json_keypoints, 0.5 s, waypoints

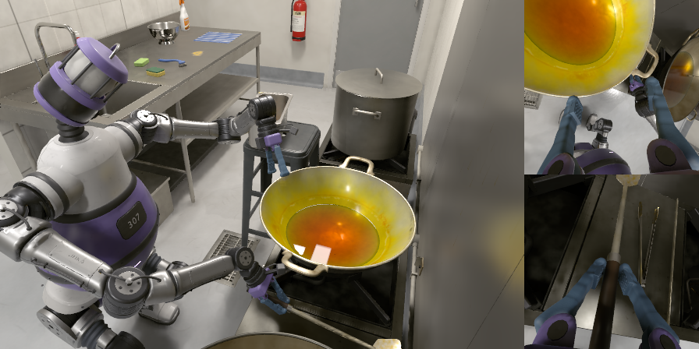R 655 17 226, 65 2 -76, 4 -100 0, 19. L 543 283 525, 37 -30 -88, 60 -65 47, 100. Camera 847 -606 1172, -31 76 -57, 93 37 -1
{"right": {"points": [577.9, 13.8, 317.8, 654.7, 36.3, 226.2, 656.2, -3.1, 226.3]}, "left": {"points": [499.2, 319.0, 630.9, 579.1, 244.5, 553.3, 507.0, 321.7, 497.1]}}

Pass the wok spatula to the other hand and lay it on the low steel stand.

{"right": {"points": [575.5, 16.1, 286.6, 653.5, 28.9, 195.8, 654.3, 8.9, 195.9]}, "left": {"points": [499.0, 319.0, 631.1, 579.1, 244.4, 553.6, 506.8, 321.8, 497.2]}}
